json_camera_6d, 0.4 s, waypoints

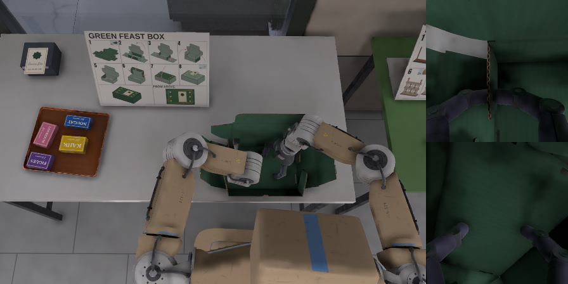R 207 83 1326, -26 44 86, 40 86 -32, 69, tips 0 -47 147, 0 39 148. L 58 49 1320, -10 -20 98, 99 -1 10, 0, tips 0 2 128, 0 -13 128. Base. Camera 1297, 1 -34 -94
{"right": {"position": [0.207, 0.083, 1.326], "rotation": [0.880, -0.261, 0.398, 0.398, 0.861, -0.317], "gripper": 0.069, "thumb": [0.000, -0.047, 0.147], "index": [0.000, 0.039, 0.148]}, "left": {"position": [0.058, 0.049, 1.320], "rotation": [0.014, -0.981, -0.196, 0.995, -0.007, 0.104], "gripper": 0.000, "thumb": [0.000, 0.002, 0.128], "index": [0.000, -0.013, 0.128]}, "base": [0.000, 0.000, 0.000]}

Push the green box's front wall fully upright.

{"right": {"position": [0.186, 0.073, 1.260], "rotation": [0.898, 0.059, 0.437, 0.075, 0.956, -0.284], "gripper": 0.076, "thumb": [0.000, -0.047, 0.146], "index": [0.000, 0.046, 0.147]}, "left": {"position": [0.059, 0.050, 1.325], "rotation": [0.016, -0.981, -0.193, 0.995, -0.004, 0.104], "gripper": 0.000, "thumb": [0.000, -0.012, 0.117], "index": [0.000, 0.011, 0.114]}, "base": [0.000, 0.000, 0.000]}
